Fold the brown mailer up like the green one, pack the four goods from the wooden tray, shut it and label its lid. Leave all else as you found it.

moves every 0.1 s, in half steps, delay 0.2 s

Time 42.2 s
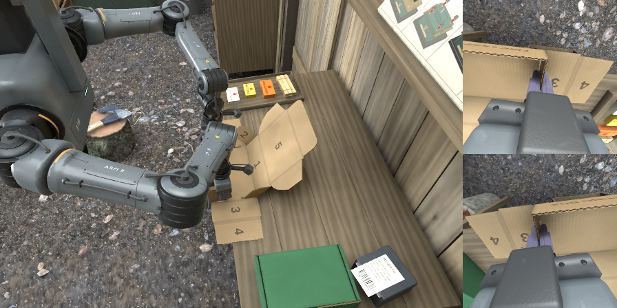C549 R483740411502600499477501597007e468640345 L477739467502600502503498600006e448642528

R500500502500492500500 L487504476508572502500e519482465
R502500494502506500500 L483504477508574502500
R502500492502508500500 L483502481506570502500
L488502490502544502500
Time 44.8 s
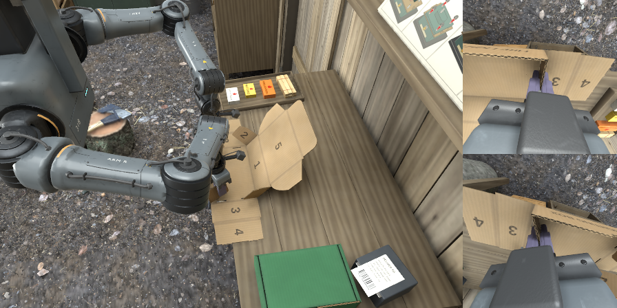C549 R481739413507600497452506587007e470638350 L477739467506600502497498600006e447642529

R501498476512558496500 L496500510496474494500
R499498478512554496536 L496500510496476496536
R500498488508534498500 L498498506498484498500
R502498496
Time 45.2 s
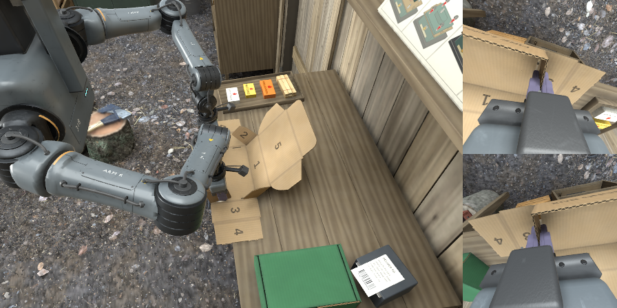C549 R483739408511599502495499600007e467641340 L476738470511599500477502597006e444643534

hold
R500500500500500500500
hold
hold
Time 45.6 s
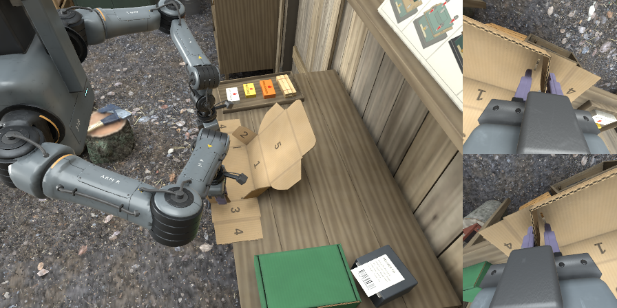C549 R483738407512599504510495599035e465642337 L476738471512599500470504595042e443643535

hold
R498496500 L500496500
R496474500 L496474500e502482502
R494450498e504464494 L494450500e504454508
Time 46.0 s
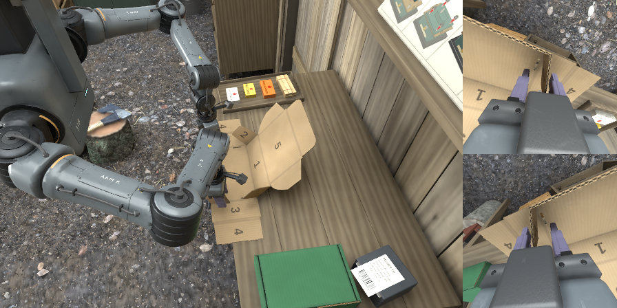C549 R483738407512599504510495599043e465642337 L476738471512599500470504595042e443643535

R496440498e506442498 L494438500e508436506
R492442498504504504495e502444490 L494440500496496502495e502428512
R488450500525522521500 L488452496472478515500e471460543
R482464501545540541500 L482464495447458530500e434502580
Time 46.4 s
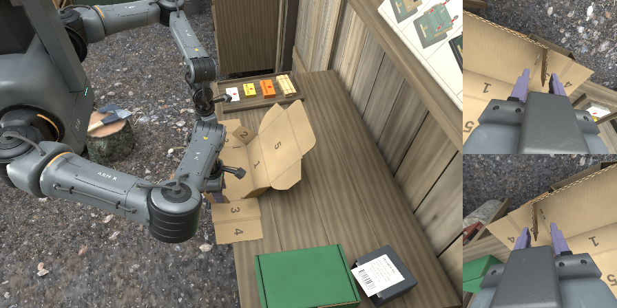C549 R481730406512599504510495599043e466635336 L475729471512599500470504595042e444635536

R478476499556548550500 L478476495435450538500
R476482497558550552500 L476482499431450540500
R476490493558550554500 L476490501431450540500
R478496489558550554500 L474496507433450542500
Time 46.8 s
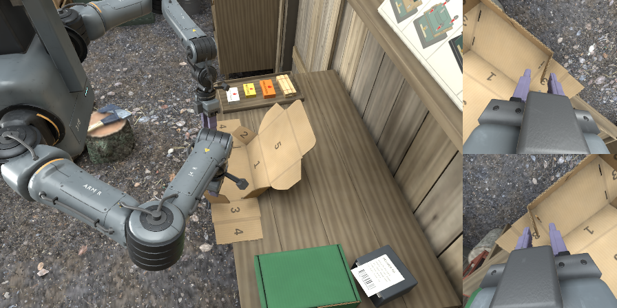C549 R478721406492595531538474589038e458635319 L471720470498595469444524579037e433632549

R478502485558550554500 L472504511433450542500
R477508483556550554500 L474508513433450542500
R477512479556550554500 L475512517435450542500
R481516475556550554500 L477514521435448542500
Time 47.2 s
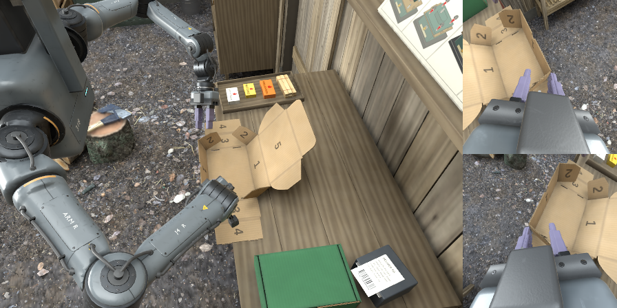C549 R472719404478561577582469548038e436647299 L465719471494561421409530530037e408645564

R485520472554548552500 L479518523437450540500
R487522472552548550500 L481522525439452538500
R489524470550546548500 L485524526441454536500
R491526470550546548500 L485526526443454536500
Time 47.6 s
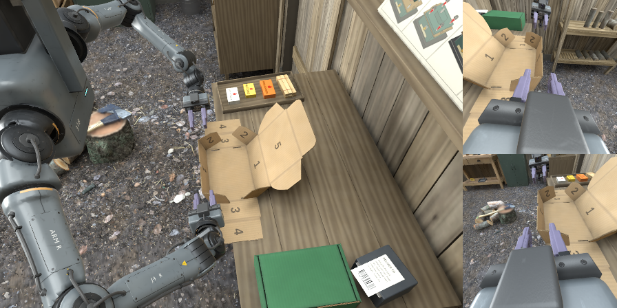C549 R469722400491523597599492511038e424655294 L461722475511524404401507490037e395653566

R493530468550548548500 L487528528443452538500e437578470
R495532466550550548500 L487532532441450538500
R497536464552550550500e407586543 L491534534439448540500
R501538462552552552500e402584553 L493538536439446542500
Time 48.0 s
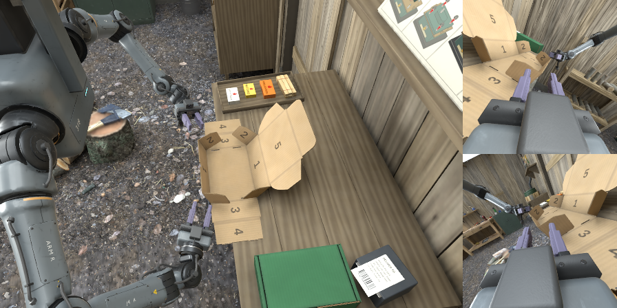C549 R467727393523490597594530481038e408670295 L458726481542491410412470462037e382667562

R503540462552554552500e398574559 L495540538439446540500
R507540464550554550500 L499540538441446538500
R509538466548552549500 L503538536443446538500
R513538470545550547500 L507536532447450538500
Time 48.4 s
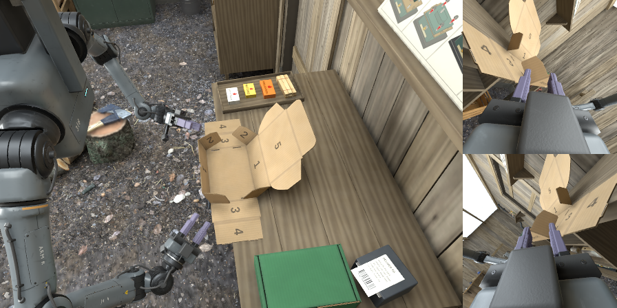C549 R467735385568473568559575470038e383690309 L456735490580474446448425459037e360688545

R513536474541546545500 L507534528451454534500
R513530478537542541500 L509530526457458531500
R515524482531538535500 L511526518463462527500
R516522488527532531500 L512520516467466523500e485516466
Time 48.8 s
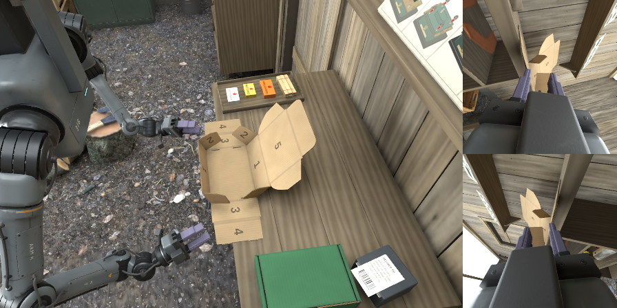C549 R469742379591482537526595482038e372695318 L457741496597483483479405476037e351693535

R512516492521524523500 L510514510475476519500
L506506506
R500502500502504502500 L500502502498496502500
hold
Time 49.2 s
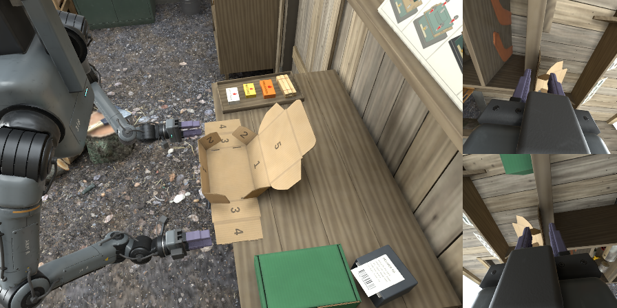C549 R472746376599499512501600499038e365698325 L460746499600499509499400498037e347696528

L500500498500500500500
hold
hold
hold
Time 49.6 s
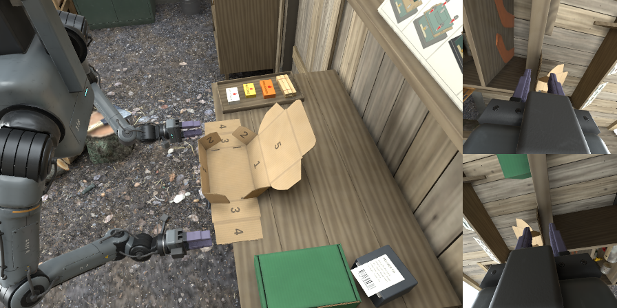C549 R472747376600500510500600500038e364699326 L460746499599500511500400500037e347696528

hold
R524500505 L524500503
R550500508 L550500506
R566498508 L564498510
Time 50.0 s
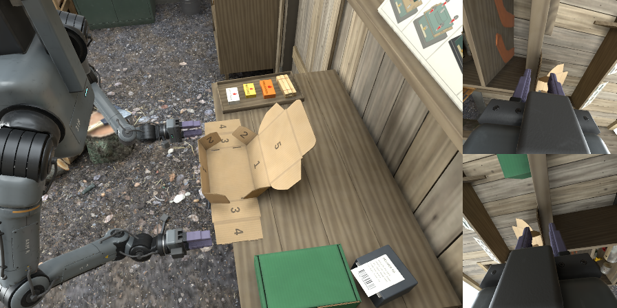C549 R473747376599500510500600500038e364699326 L460746499599500510501400499037e347696528

R558498506500500500463e540512507 L558500508500500500463
R530500505e526506501 L532502505
hold
R498502500
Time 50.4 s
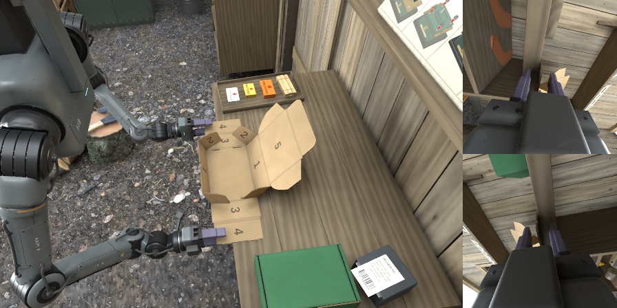C549 R485746378599499510501600500038e372702329 L473746501599500510500400499037e354699527

hold
hold
hold
hold
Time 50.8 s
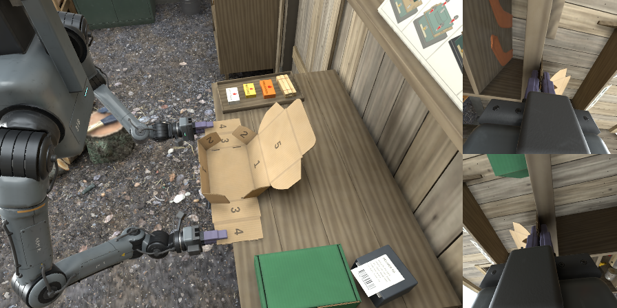C549 R485746378599500510500600500007e373702329 L473746501599500510500400499007e355699526

R498498500496500500500 L500498500504500500500
R498488502470500497500 L500486498530500503500
R500476504442500494500 L502474496558500506500
R500470508430500492500 L502470492570500508500e515488526
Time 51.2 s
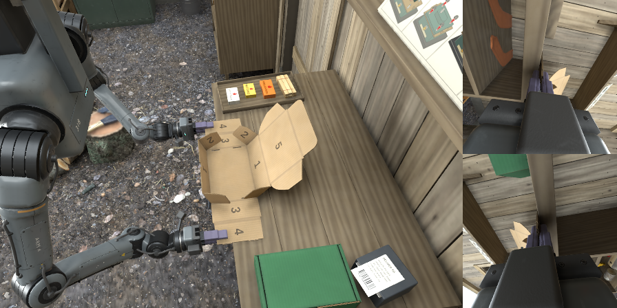C549 R485746378600500510501600496007e373702328 L473746501599500510501400495006e355699527

R500470510430498492500 L502470488570500508500e517490523
R500472514428500492500 L503472484570502508500
R499474518428500492500 L503474480572502508500
R499476520428500492500 L501478478574502508500
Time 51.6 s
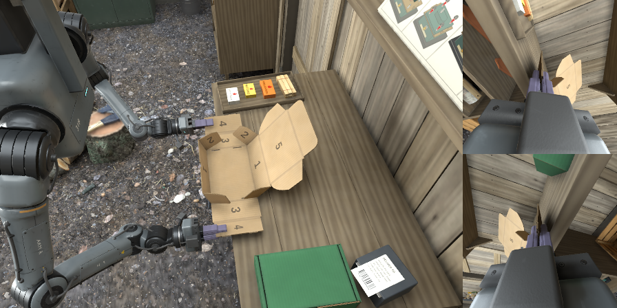C549 R485740379600500510505585447007e375700324 L473739499599501511506416447006e357697531

R499480524428500492500e522498495 L503482476574502508500
R499484526428500492500e524500497 L503486474572502508500
R499486528428500492500 L503488472572500508500
R499490528428500492500 L503492470572500508500
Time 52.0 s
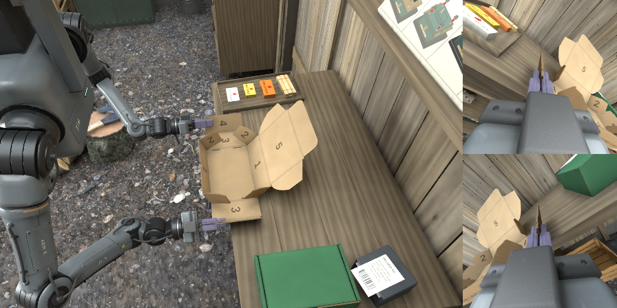C549 R485735384600500510509544411007e379700323 L474734494599500510509457410006e360697533

R499494528428500492500 L503494470570502508500e522506495
R497498528428500492500 L505498470572502508500e524506495
R499500530428500492500 L505502472572500508500e520510489
R499506528428500494500 L503506472572500508500e518510487
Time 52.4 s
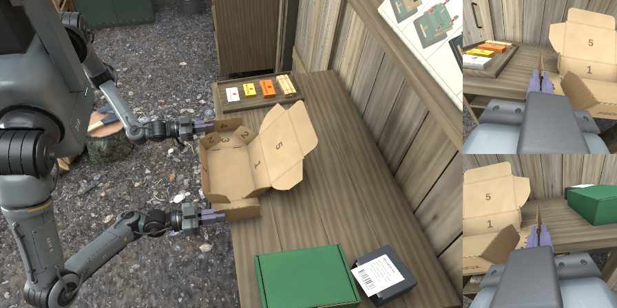C549 R485733390600500510510491401007e383701324 L474732488599500510510510401006e364698532

R499504526432498494500 L503504474568500508500
R497480528452500496500 L503480474548500506500
R497454532470500497500 L505454468530500503500
R496448548470500497500 L506448452530502503500
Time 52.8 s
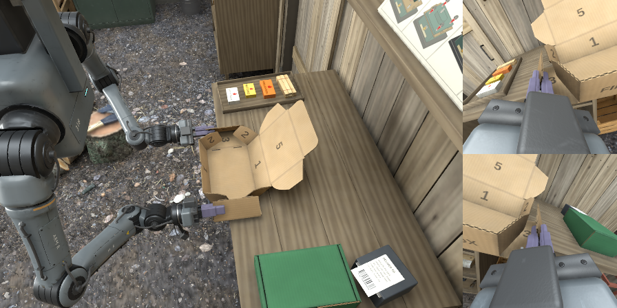C549 R484733395599500510508442419007e386703328 L475733482599500511509558419006e368700529

R496454560464500497500 L510454438536500505500
R510468566466500497500e523518543 L522468437534500505500
R526480565470500497500 L536480441528500503500
R534490565472500499500 L546490445526500503500
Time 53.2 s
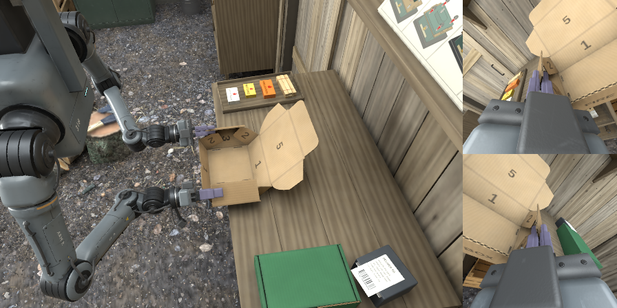C549 R484723406600500510506423436007e388704332 L477722472599500510506577437006e370702526

R532498561476500499500 L544498447524500503500
R525502539486500498500 L533502469516500501500e533508471
R520500509500500500500 L522500495500500500500
R521492479528500503500 L517492525472500497500
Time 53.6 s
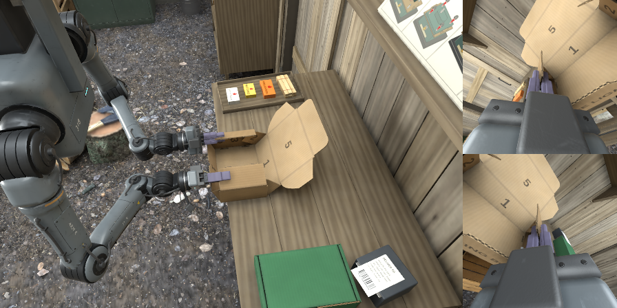C549 R490721419600500510504412452007e394708344 L486721461599500510505588453006e378707515

R523488455554500506500 L513488548446500496500
R524490443564500506500e499488452 L512490560436500494500
R524496441566500506500 L512496562434500492500
R526502441566500506500 L514504562432500492500
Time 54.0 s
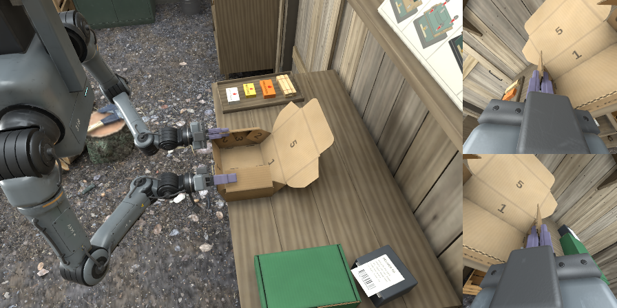C549 R495719413599500510507428431007e395708342 L490719467600501510506573432006e379706518

R524508447562500506531 L512508556438500494531e491484532
R515508468538500505500 L507506534462500497500
L504502512
R500500498502500500500
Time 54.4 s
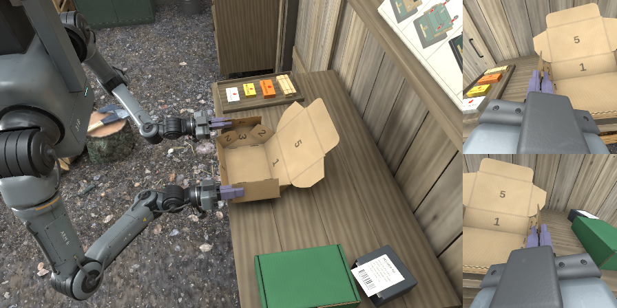C549 R500720401599500510510467406007e394705333 L492720480600501510509534406006e376702526

hold
R500498500
R496498500 L498498500
R476500499 L476498499
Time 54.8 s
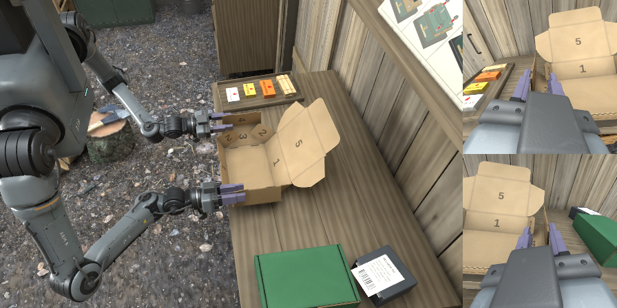C549 R501720401599500511510470405038e394704332 L492720480600501510509532406037e376702527

R454502495 L454500495
R442502494 L440502494
R444496496500496500540 L442500496494500500530
R464474507496470506540 L450492510470508505500
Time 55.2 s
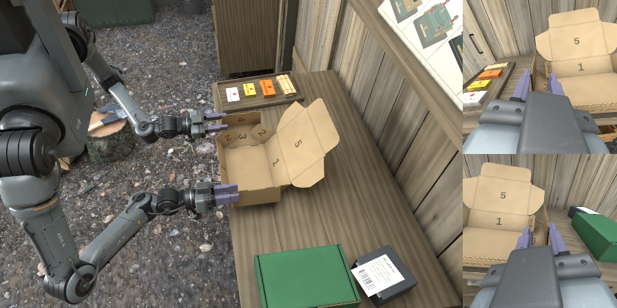C549 R494720400599500511510470405038e391704330 L486720480600501510509532406037e373701528

R479452521492440512540 L457486521444516512500
R501446526491426518540 L475486537432520516500
R521460529489422522540 L500490556431522520500e481406601
R539474531487424526540 L520496565433522522500e479408585
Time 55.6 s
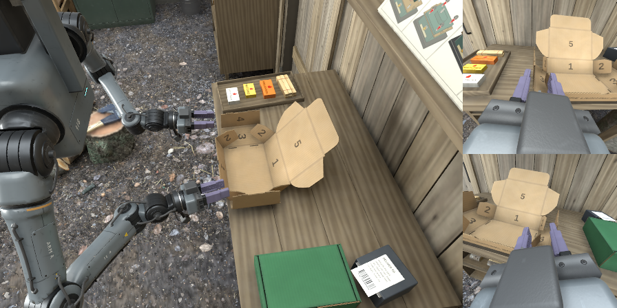C549 R486714403592507539539468414047e390694314 L475718482600509500500504400043e364695537

R551488524481430531500 L534504561437520522500e488428558
R556498514475438531500 L544512551441518524500e501448540
R562504508467448533500 L551518540443518526500e523464529
R564510508457454533500 L557522530443518528500e539482519
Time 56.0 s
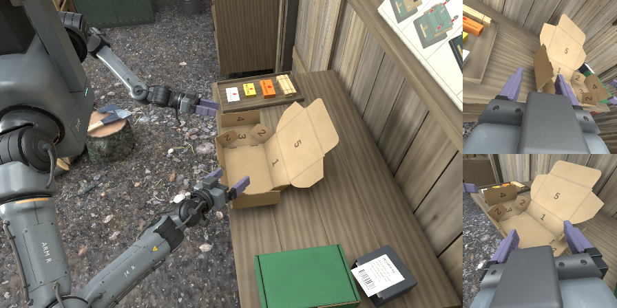C549 R495709409556529577583473451094e411670296 L480718495596519478489455411067e360677555

R564514506449458534500 L561524522445518530500
R560518498439466532500 L558528510447518532500
R554520494433472528500 L556528500449516530500
R542520493433476524500e628418632 L548526493455514525500
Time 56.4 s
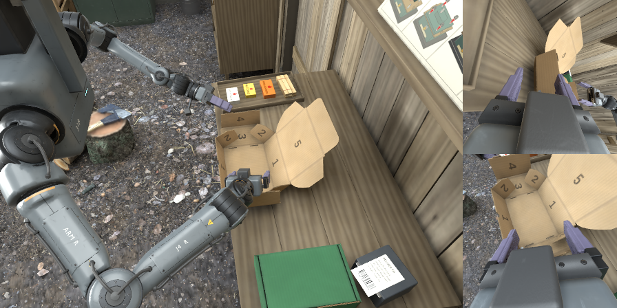C549 R508712410518564574598486488094e436663306 L493723501587525456492421439067e367673558

R532518491435480520500e604402633 L536522489463510521500
R524516487440486516500e576406628 L518512493480506513500
R518512487452492511500e552424612
R510506494472496505500e524456567 L498502500500500502500
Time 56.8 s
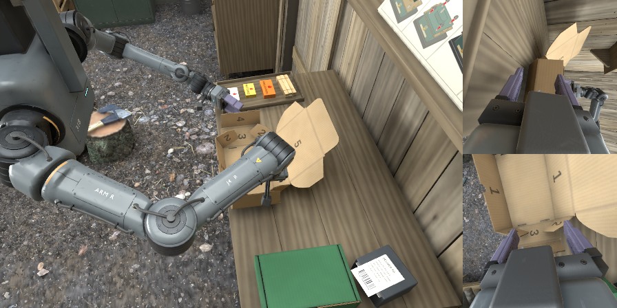C549 R516716409495593537600502508094e463647333 L502728500578523441503406467067e378680554

R504500498
hold
hold
hold
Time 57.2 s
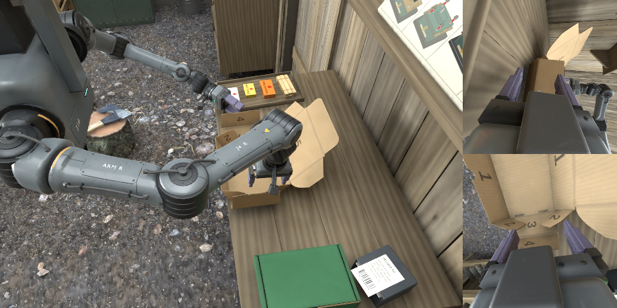C549 R518717407490597520599508510094e470637348 L502728500577523441504405468067e379680553

hold
hold
L498502502
hold
hold
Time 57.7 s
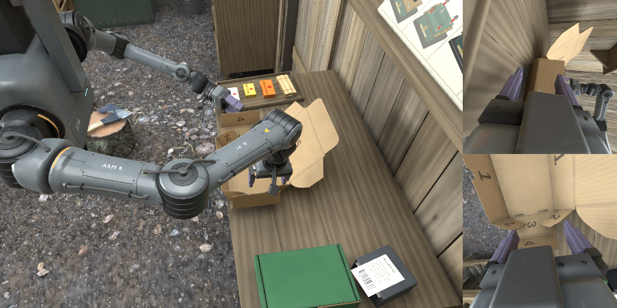C549 R518717407491597520599508510094e470637348 L502728500577523441504405468067e379680553

hold
R496526500e498502498 L502500494
R490548500500502500500e498504496 L502500490
R490542500e498506498 L500500488
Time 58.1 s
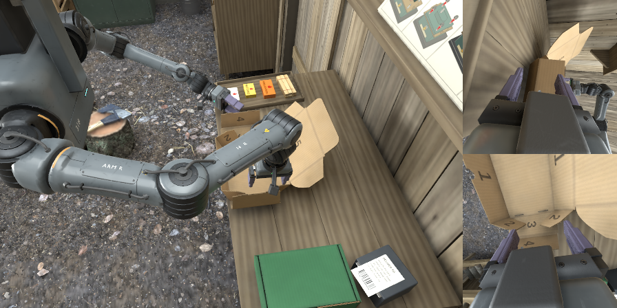C549 R518718407491597520599507510094e470637348 L502728500577523441504405468067e379680553

R494524502 L500500488
R490510504e500496494 L502500488
R476506507e498498488 L502502488500502500503
R470506509e498502490 L498502490
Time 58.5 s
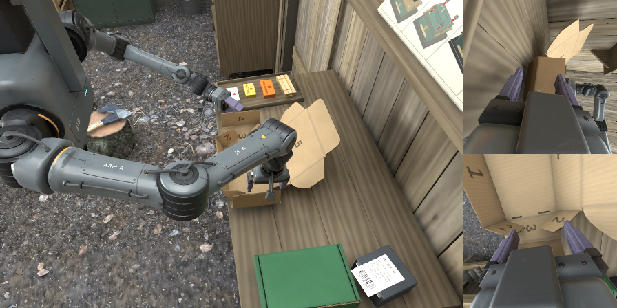C549 R517725407492598520599507509094e469638348 L503728497577523441504405468067e380681553

R470508507500500504500e500498492 L498500490
R470510505 L500500490
R470512503 L500500490
R472516503500498496500 L500500490
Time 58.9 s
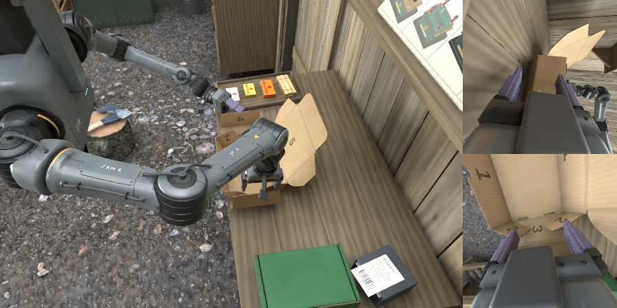C549 R512725409492598520599507508094e469636344 L503729495577523440504405468070e380682552

R476518503502498490500 L502500488
R484516500 L501500476
R490514500500500500483 L501502466
R492516506500500502500 L501502460
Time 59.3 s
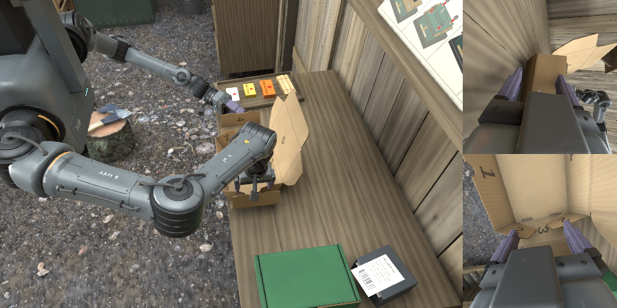C549 R508726409497598521600501509094e467637339 L503729492577523440504405468070e381683551

R494518510500500502465 L501500460
R496520514 L499502466
R499524516500500500460 L499500478
R500522514500500498468 L499500482
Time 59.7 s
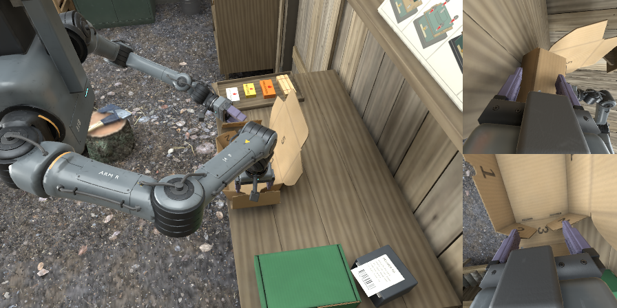C549 R508727409496598521600502509082e467638339 L504729483577523440504405468070e382686548

R502520508502500496500 L499500482
R500516504502500496500 L500502488
R500512502
hold
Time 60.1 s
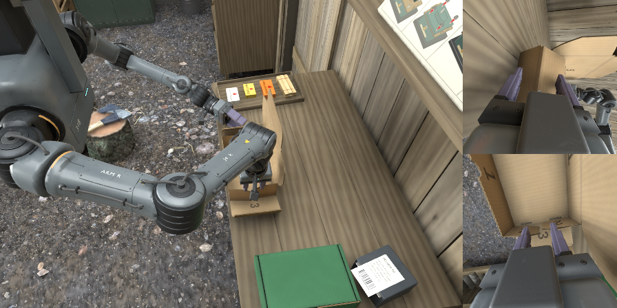C549 R508729411497598521600501509042e468639341 L504729479577523440504405468070e383688546

R500510502
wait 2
L500496486510500500496
L501494472520500501494
L503494468536502505500e524486507
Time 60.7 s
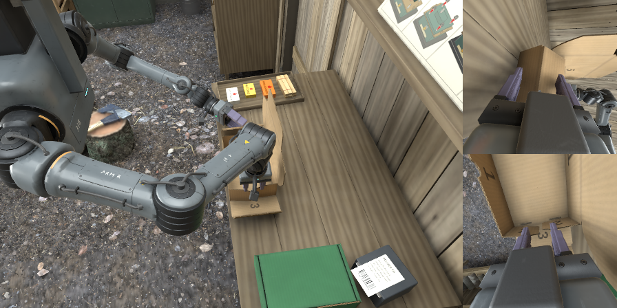C549 R508729411498598521600500509042e467639341 L504729479577524440504406467070e383688546

L503498472552502504500e534482509
L501500476558500506500
L499502474558500506493
L499506482550502506500
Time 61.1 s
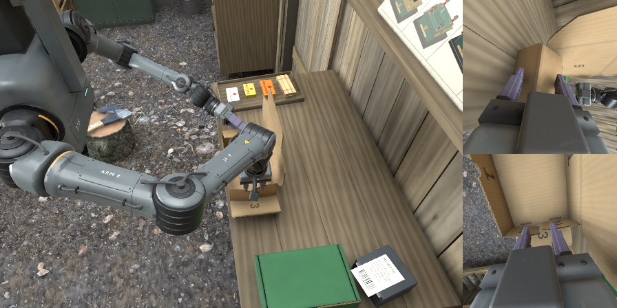C549 R508729412498598521600500509042e467639341 L505728472575543450505420440065e390686546

L500508492542502507495
L500510498538500507500
L500510496538500507495
L500512496538502507500
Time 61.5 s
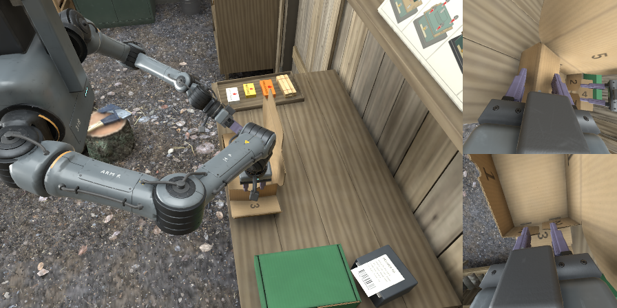C549 R508729412498598521600500509042e467639341 L505729469573559467508444417053e396686544

L500512496538502507493
L500512500532502507500
L500510498522502507493
L500512502518500507500
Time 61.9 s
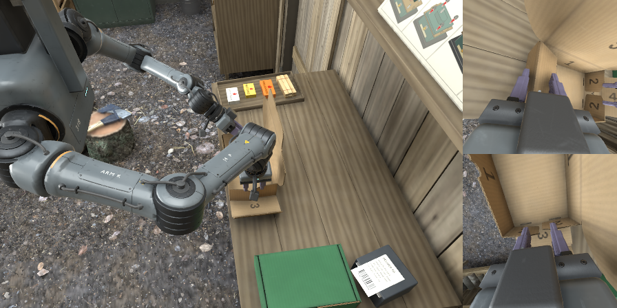C549 R508729412498598521600500509042e467639341 L505730468570570485509471405041e403687539

L500512500518500505490
L500512500518502505490
L500510498516502507490e521502481
R498510504 L500510502512500506500e516500488
